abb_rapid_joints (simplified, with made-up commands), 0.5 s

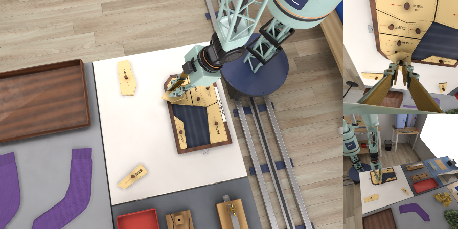R joints -5 61 126 27 -34 8, 746 -27 82, 42 -22 -88, 48 88 1, 13. Torso joints 347. Base. Camera 1005 242 1033, -19 -20 -96, -77 64 2
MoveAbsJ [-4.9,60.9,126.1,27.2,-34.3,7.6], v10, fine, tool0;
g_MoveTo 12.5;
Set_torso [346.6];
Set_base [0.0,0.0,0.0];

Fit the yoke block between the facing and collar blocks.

MoveAbsJ [-11.9,61.0,118.9,63.4,-28.4,-0.1], v300, fine, tool0;
g_MoveTo 0.0;
Set_base [0.1,0.0,0.0];
